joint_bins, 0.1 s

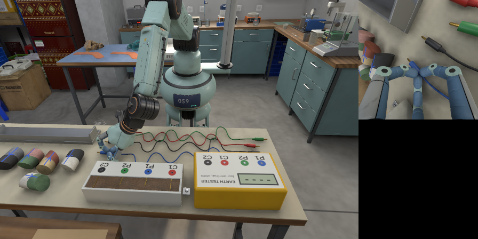R joints 12 47 89 -56 46 -56, 517 -273 9, -4 -62 -78, 2 78 -62, 6, tips 0 -10 131, 11 6 133, -9 4 133. Torso joints 281. Base. Camera 1052 31 516, -83 -6 -56, -6 100 -3

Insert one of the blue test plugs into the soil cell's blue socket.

128 126 128 130 129 126 0 128 128 128 128 128 128 128 129 127 128 128 128 128
